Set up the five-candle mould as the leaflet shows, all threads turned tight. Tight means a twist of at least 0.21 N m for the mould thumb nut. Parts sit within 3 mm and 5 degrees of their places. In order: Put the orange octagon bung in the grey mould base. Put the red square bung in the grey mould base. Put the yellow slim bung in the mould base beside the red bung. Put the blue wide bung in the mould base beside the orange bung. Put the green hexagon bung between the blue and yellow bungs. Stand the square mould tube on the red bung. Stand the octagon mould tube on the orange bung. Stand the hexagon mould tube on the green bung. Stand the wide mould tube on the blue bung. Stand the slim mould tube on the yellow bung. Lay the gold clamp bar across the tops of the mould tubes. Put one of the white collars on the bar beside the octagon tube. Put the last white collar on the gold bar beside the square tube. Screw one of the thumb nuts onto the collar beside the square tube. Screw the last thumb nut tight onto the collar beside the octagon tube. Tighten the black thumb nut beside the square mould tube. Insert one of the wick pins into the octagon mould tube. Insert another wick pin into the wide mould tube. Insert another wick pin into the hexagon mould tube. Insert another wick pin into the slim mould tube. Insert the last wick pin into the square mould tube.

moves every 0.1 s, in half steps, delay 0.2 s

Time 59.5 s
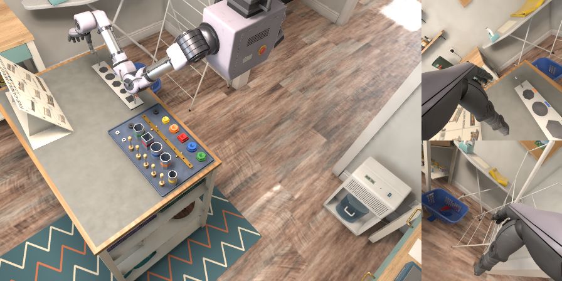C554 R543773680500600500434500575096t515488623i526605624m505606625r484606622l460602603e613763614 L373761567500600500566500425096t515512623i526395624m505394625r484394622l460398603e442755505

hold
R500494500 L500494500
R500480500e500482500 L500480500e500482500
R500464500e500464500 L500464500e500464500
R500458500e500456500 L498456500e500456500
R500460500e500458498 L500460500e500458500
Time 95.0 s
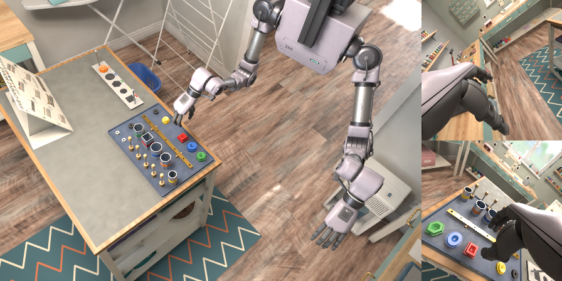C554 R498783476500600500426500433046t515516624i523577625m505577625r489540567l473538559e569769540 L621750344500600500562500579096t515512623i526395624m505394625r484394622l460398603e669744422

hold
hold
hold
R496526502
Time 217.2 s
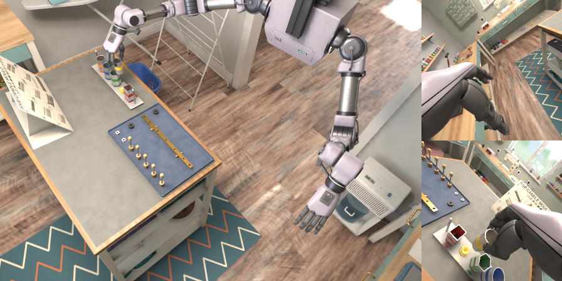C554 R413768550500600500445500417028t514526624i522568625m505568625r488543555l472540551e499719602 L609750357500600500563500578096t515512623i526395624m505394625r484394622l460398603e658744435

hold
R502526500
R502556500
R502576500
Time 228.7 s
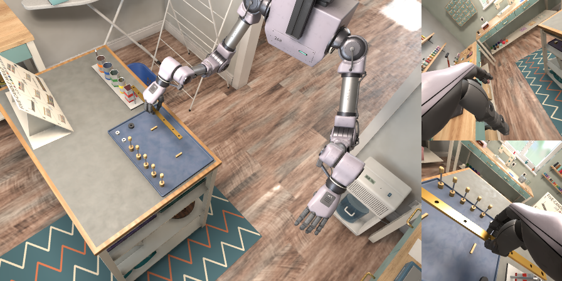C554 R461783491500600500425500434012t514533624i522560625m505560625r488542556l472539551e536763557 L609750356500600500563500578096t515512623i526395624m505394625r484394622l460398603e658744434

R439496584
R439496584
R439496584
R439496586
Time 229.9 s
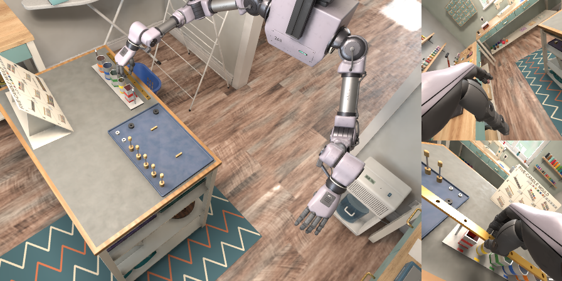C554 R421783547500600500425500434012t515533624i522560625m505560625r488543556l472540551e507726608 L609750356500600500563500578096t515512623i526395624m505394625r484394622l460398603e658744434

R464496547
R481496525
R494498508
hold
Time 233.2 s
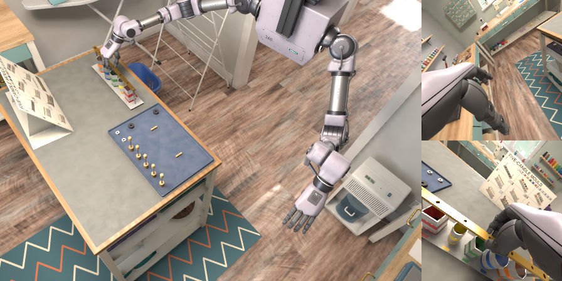C554 R401789562499600498427498432012t515533624i522560625m505559625r488543556l472540551e494724606 L598750357500600500563500578096t515512623i526395624m505394625r484394622l460398603e648744435

hold
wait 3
R498496502
hold
hold
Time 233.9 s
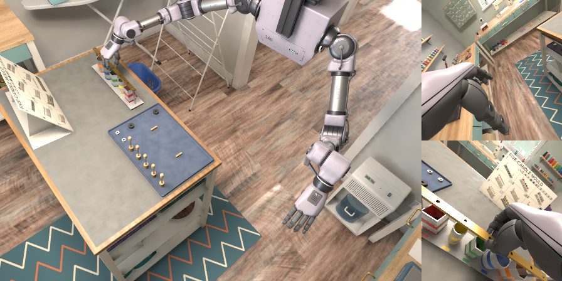C554 R402789562499600498427498432012t515533624i522560625m505559625r488543556l472540551e494725605 L598750357500600500563500578096t515512623i526395624m505394625r484394622l460398603e648744435

hold
R500514500
R500530500
R500530500
R498518500t503531486
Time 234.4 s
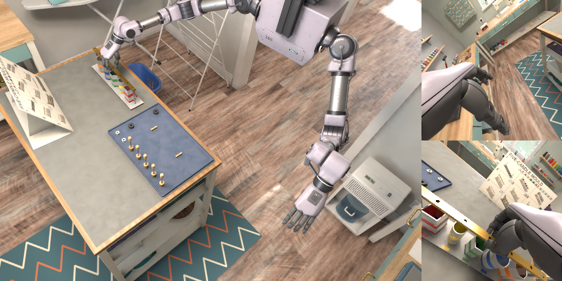C554 R401790562499600498427498432012t515533624i522560625m505559625r488543556l472540551e494726605 L598750357500600500563500578096t515512623i526395624m505394625r484394622l460398603e648744435

hold
hold
hold
R498500500t502524490i499488495m500485492
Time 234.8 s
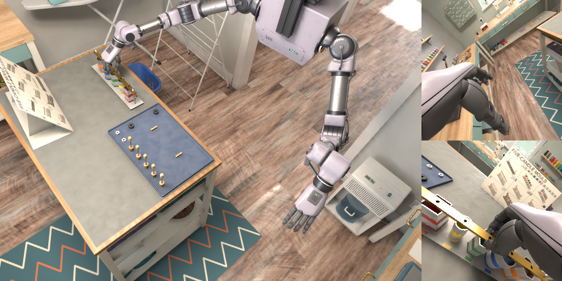C554 R401795562499600498427498432012t515533624i522560625m505559625r488543556l472540551e495729602 L598750357500600500563500578096t515512623i526395624m505394625r484394622l460398603e648744435

R498498500t501508498i500496499m500495498
Rt500499500i500501500m500501500
hold
Ri500501500m500501500
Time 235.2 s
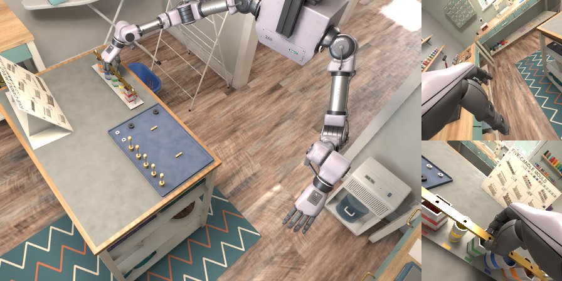C554 R401795562499600498427498432014t515531624i522560625m505560625r488543556l472540551e495729601 L598750357500600500563500578096t515512623i526395624m505394625r484394622l460398603e648744435

Rt500500499i500501500
Rt500498500i500503500m500503500
Rt500494500i501506500m500507499r500499503l500499502
Rt500495500r500498506l500499504
Ri500503500r500497507l500499504
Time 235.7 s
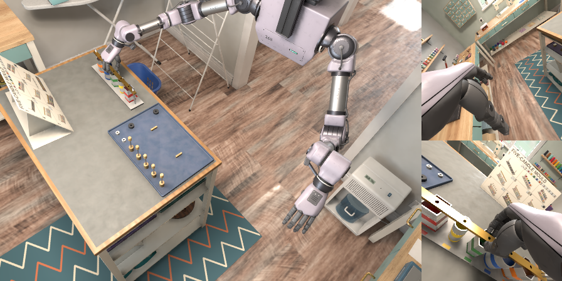C554 R401795562499600498427498432019t515529624i522564625m505563626r488543556l472540551e495729602 L598750357500600500563500578096t515512623i526395624m505394625r484394622l460398603e648744435

R502502500m500501500r500498506l500499505
Rt500499501r500499504l500499504
R502502500l500499503
Rt501503500i500498500m500499500l500499502
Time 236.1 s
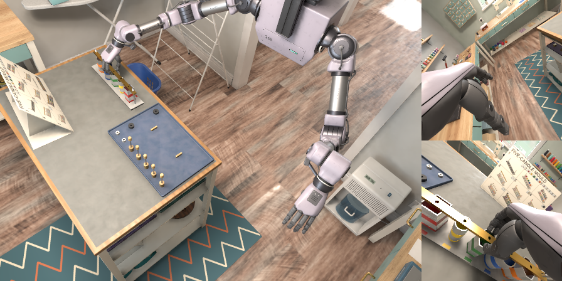C554 R401795562499600498427498432028t515525624i522568625m505568625r489540564l473539557e495729602 L598750357500600500563500578096t515512623i526395624m505394625r484394622l460398603e648744435

Rt500501500i500500501r500500501
Ri500500501
R502488500i500501500
R502464500
R508444490500496500500
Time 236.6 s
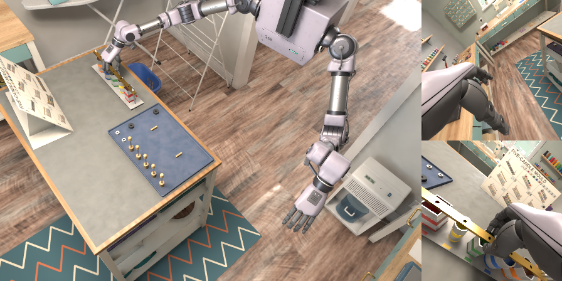C554 R401795562499600498427498432027t515526625i522568626m505568625r489540566l473537559e495729602 L598750357500600500563500578096t515512623i526395624m505394625r484394622l460398603e648744435

R521438469500488500500
R542452447500478500500t500499500m500501501
R558478428500472500500
R565498420500468500500m500501500
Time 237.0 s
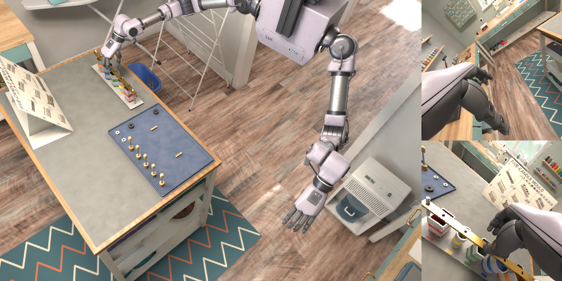C554 R405783558499600498431498427027t515526625i522569626m505568625r489540566l473537559e494722609 L598750357500600500563500578096t515512623i526395624m505394625r484394622l460398603e648744435

R567502414500466500500
R565500416500466498500
R567500416500466498500
R567500416500466500500
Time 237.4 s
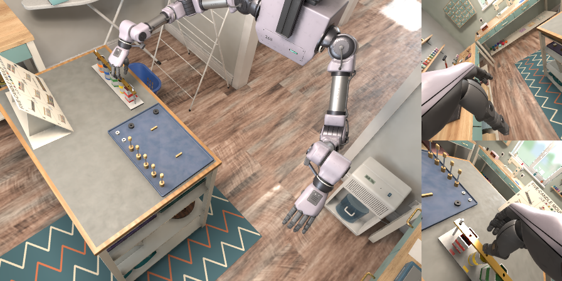C554 R419782540499600498451498413029t515525625i522569626m505569625r489540566l473537559e496723610 L598750357500600500563500578096t515512623i526395624m505394625r484394622l460398603e648744435

R567500416500466500500
R565498416500468500500
R565498416500468500500
R565500416500468500500
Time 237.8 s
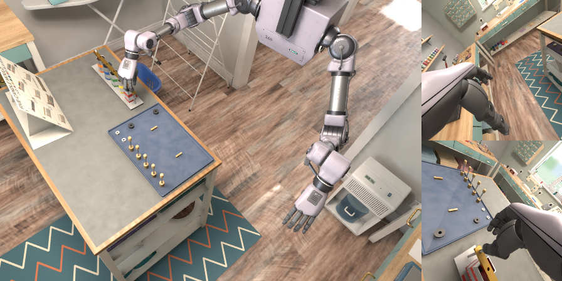C554 R434782522499600499475499403029t515525625i522569626m505569625r489540566l473537559e498734602 L598750357500600500563500578096t515512623i526395624m505394625r484394622l460398603e648744435

R565500416500466500500
R565500416500466500500
R563500418502468498500
R565500416502468498500
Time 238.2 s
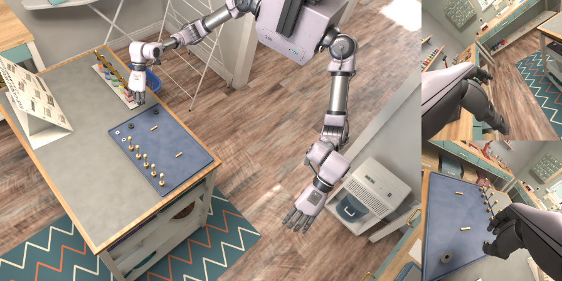C554 R449782503499600499500499400029t515525625i522569626m505569625r489540566l473537559e503747585 L598750357500600500563500578096t515512623i526395624m505394625r484394622l460398603e648744435

R565500416500466500500
R565500418500466500500
R567498416500466500500
R567500416500468500500
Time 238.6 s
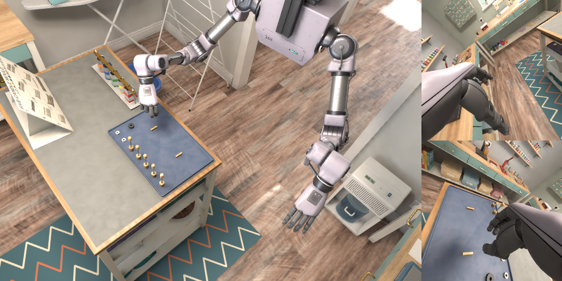C554 R463782485500600499525499403029t515525625i522569626m505569625r489540566l473537559e510755563 L598750357500600500563500578096t515512623i526395624m505394625r484394622l460398603e648744435

R567500416502468500500
R565500418502468500500
R561498420500468500500
R558498426500470500500
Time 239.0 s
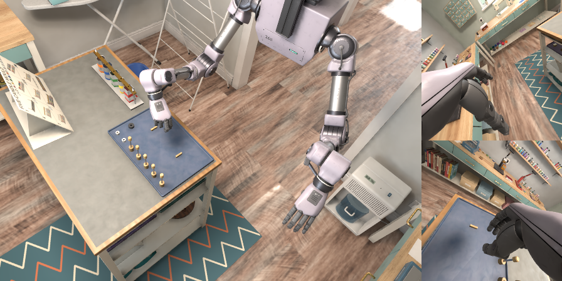C554 R478782466500600500548500413029t515525625i522569626m505569625r489540566l473537559e519756540 L598750357500600500563500578096t515512623i526395624m505394625r484394622l460398603e648744435

R548498440500476500500
R531500461500486500500
R511500484500494500500
R502500498
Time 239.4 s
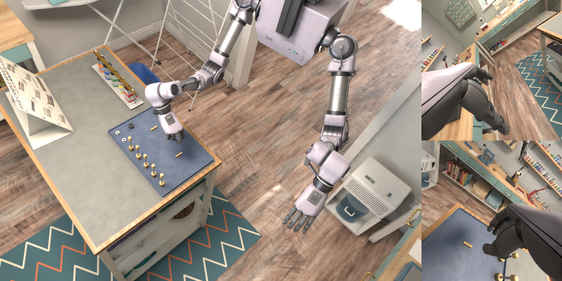C554 R489782451500600500565500424029t515525625i522569626m505569625r489540566l473537559e527751523 L598750357500600500563500578096t515512623i526395624m505394625r484394622l460398603e648744435

hold
hold
B503498497
B512494489
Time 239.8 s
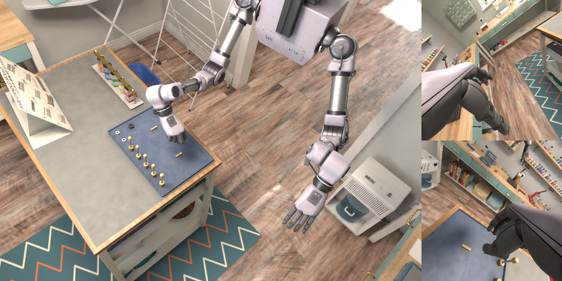C554 R490782450500600500566500425029t515525625i522569626m505569625r489540566l473537559e528750521 L598750357500600500563500578096t515512623i526395624m505394625r484394622l460398603e648744435

B525487478
B537480467
B545475459
B549472456
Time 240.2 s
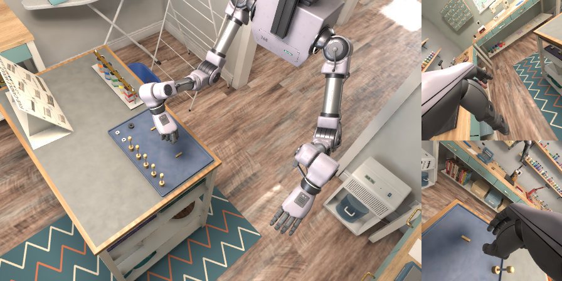C554 R479782453500600500563500422029t515525625i522569626m505569625r489540566l473537559e522750521 L583750355500600500566500575096t515512623i526395624m505394625r484394622l460398603e639744431

B551471454
B548473457
B541477462
B533482470
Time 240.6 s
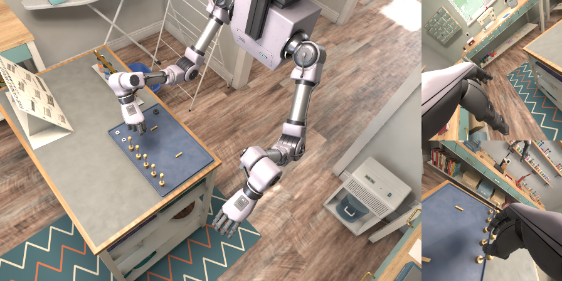C554 R444782463500600500551500414029t515525625i522569626m505569625r489540566l473537559e497750525 L534749351500600500576500565096t515512623i526395624m505394625r484394622l460398603e601744420

B520489481
B508496492
hold
hold
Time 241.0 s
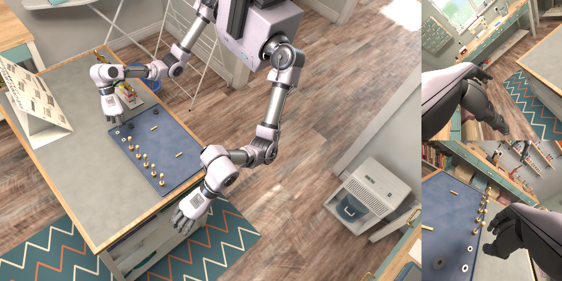C554 R425782471500600500544500410029t515525625i522569626m505569625r489540566l473537559e480750529 L505749352500600500581500559096t515512623i526395624m505394625r484394622l460398603e574744415

hold
hold
hold
R498528496
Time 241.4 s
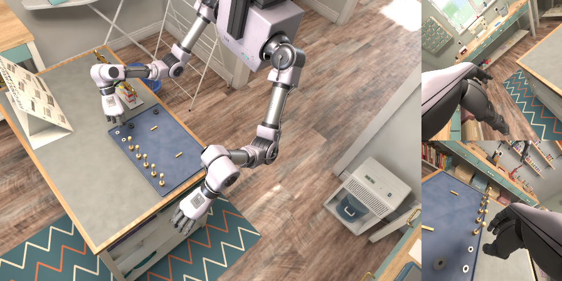C554 R426782471500600500545500410029t515525625i522569626m505569625r489540566l473537559e481750529 L507750352500600500581500559096t515512623i526395624m505394625r484394622l460398603e574744415

R496558494
R498578496
R498586498
R500580500
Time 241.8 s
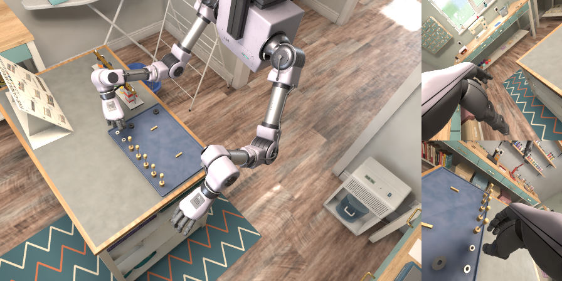C554 R426790470500600500545500410029t515525625i522569626m505569625r489540566l473537559e481750529 L507750352500600500581500559096t515512623i526395624m505394625r484394622l460398603e574744415

R500568500
R500548500
R500528500
R500516500
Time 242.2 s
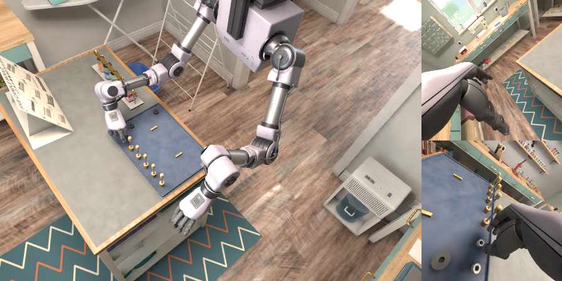C554 R426807470500600500545500410029t515525625i522569626m505569625r489540566l473537559e481750529 L507750352500600500581500559096t515512623i526395624m505394625r484394622l460398603e574744415

R500510500
hold
R500500500
hold
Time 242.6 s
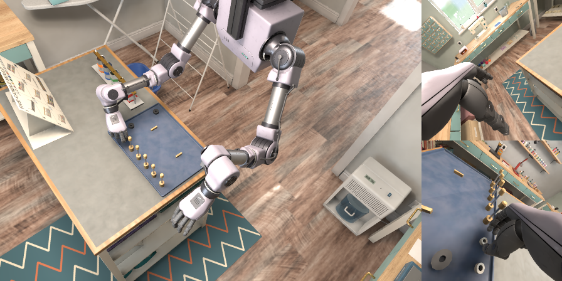C554 R426810470500600500545500410029t515525625i522569626m505569625r489540566l473537559e480750529 L507750352500600500581500559096t515512623i526395624m505394625r484394622l460398603e574744415

hold
R500516500
R502530500
R502534500
R500526500
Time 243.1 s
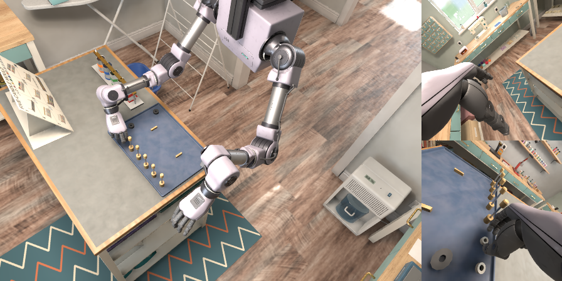C554 R426813470500600500545500410029t515525625i522569626m505569625r489540566l473537559e480750529 L507750352500600500581500559096t515512623i526395624m505394625r484394622l460398603e574744415

R498514500
R500504500
hold
Rt500503500i500497500m500499500
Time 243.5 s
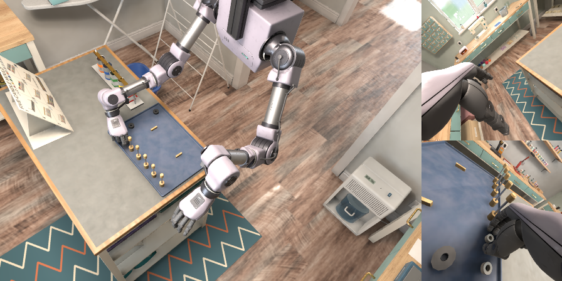C554 R426817470500600500545500410029t515525625i522569626m505569625r489540566l473537559e479749529 L507750352500600500581500559096t515512623i526395624m505394625r484394622l460398603e574744415

Rt500506500i499494500m500495500
Ri499494500
Rt500505500i499494500m500495500
Rt500505500i499494500m500495500
Rt500505500i499493500m500495500
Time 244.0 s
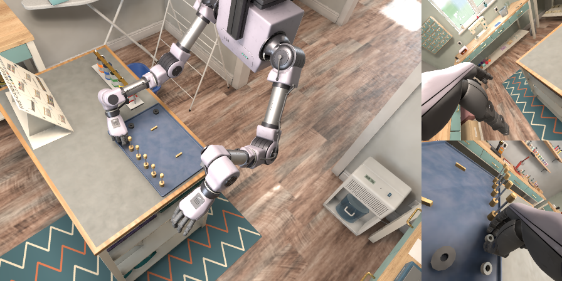C554 R426817470500600500545500410020t515530625i522563626m505565625r489540566l473537559e479749529 L507750352500600500581500559096t515512623i526395624m505394625r484394622l460398603e574744415

Rt500501500i500498499m500495500
Rm500495500
Rt501508498i500495498m500499499
Rt502514496i499492498m500498498r500500498l500500498
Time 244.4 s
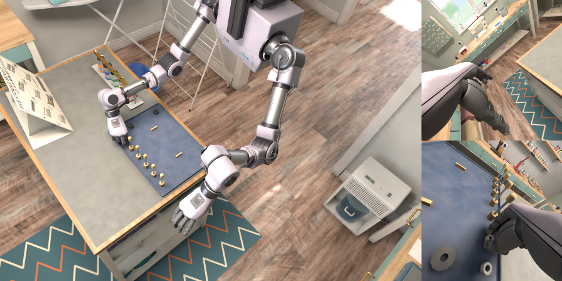C554 R426817470500600500545500410012t514532625i521559626m505560626r489540566l473537559e479749529 L507750352500600500581500559096t515512623i526395624m505394625r484394622l460398603e574744415

Rm500497498r500500497
Rr500500497l500500497
Rt501511497m500495498r500500497
Rr500500497l500500498
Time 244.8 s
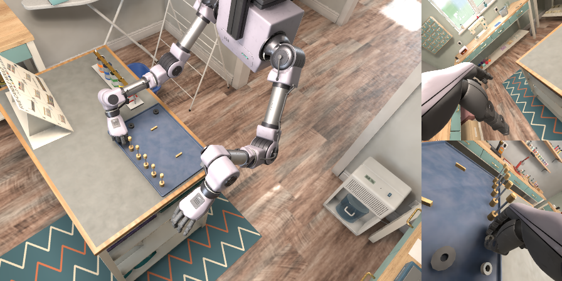C554 R426817470500600500545500410010t515534625i521558626m505560625r489540564l473537558e479749529 L507750352500600500581500559096t515512623i526395624m505394625r484394622l460398603e574744415

Ri500498499m500493496r500500497l500500498
R500496500
R500474500t500509497r500501497l500501498
R500446500
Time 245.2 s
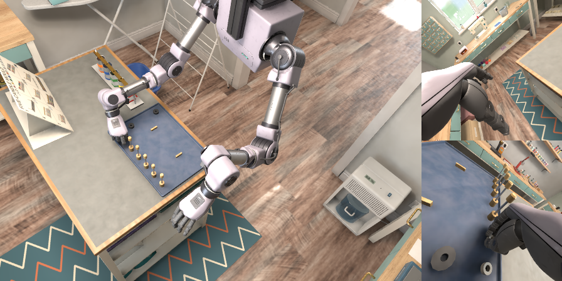C554 R426817470500600500545500410006t515536624i521553624m505561625r489540560l473537555e479749529 L507750352500600500581500559096t515512623i526395624m505394625r484394622l460398603e574744415

R498420498i500499500r500501498l500501498
R500406500t500510497m500492497r500501499l500501498
R498398502t500512496i500497500m500491497r500501499
R496402510500502498500t500513495i500496499m500490496r500501499l500501499
